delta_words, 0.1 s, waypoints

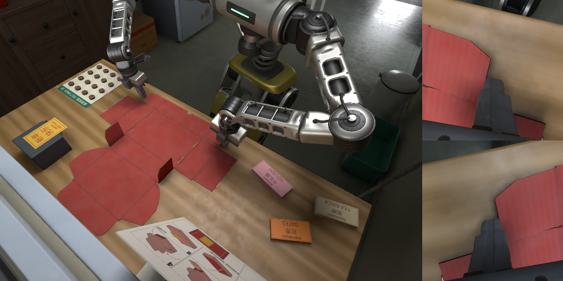R -274 682 756, 20 98 3, 80 -14 -58, 0. L 56 682 515, -3 98 20, 80 14 -58, 0. Base. Camera 699, 1 79 61, 100 -1 0

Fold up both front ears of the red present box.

R right 20 up 40 near 10 tipnear 4 tipright 6 L left 20 up 40 away 10 tipaway 4 tipleft 6 B500500500
